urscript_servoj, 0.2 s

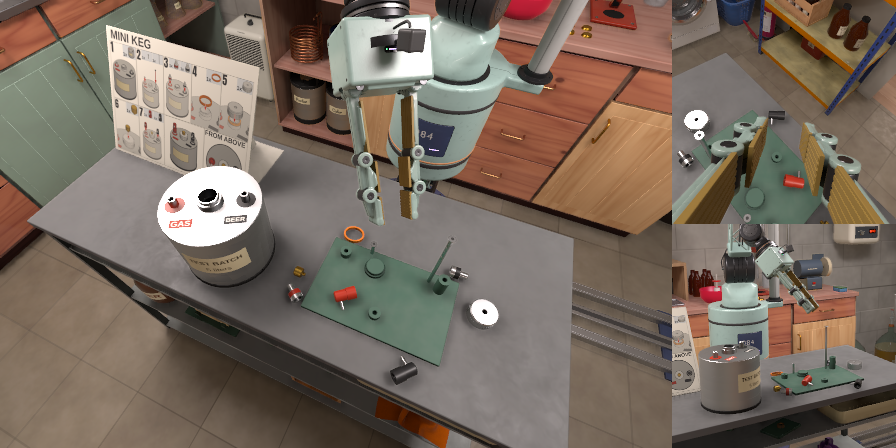R joints 16 18 142 107 33 22, 646 10 285, 55 39 -74, 64 -77 7, 41. Torso joints 153. Camera 960 50 671, -53 -22 -82, -40 92 1
servoj([0.2778, 0.3227, 2.4825, 1.8602, 0.5822, 0.3776])
rq_move(196)
set_torso([0.153])

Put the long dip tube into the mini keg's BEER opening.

servoj([0.2327, 0.3178, 2.4701, 1.6265, 0.5636, 0.5115])
